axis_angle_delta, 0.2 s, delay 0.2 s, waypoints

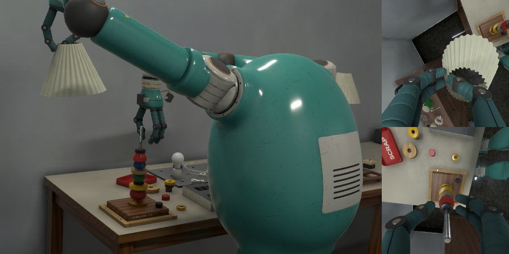R 371 121 236, 0 0 -100, -100 1 0, 36, tips 0 -27 145, 12 26 147, -12 26 146. L 391 424 502, 13 17 -98, -61 -76 -22, 0, tips 0 9 145, 12 -6 146, -12 -6 146. Base. Camera -885 1181 601, 70 -69 -19, -69 -72 7

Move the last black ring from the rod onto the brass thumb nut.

right position: 0.0 2.9 -3.2; rotation: 0.68 -0.50 -0.54 0.2; gripper: 3.5; thumb: 0.0 0.1 0.0; index: 0.0 0.0 0.0; middle: 0.0 0.0 0.0
left position: 0.0 0.0 0.0; rotation: 0.36 -0.21 -0.91 0.4; thumb: 0.0 -0.7 -0.3; index: 0.0 0.5 -0.2; middle: 0.0 0.5 -0.2
base: 0.0 0.0 0.0
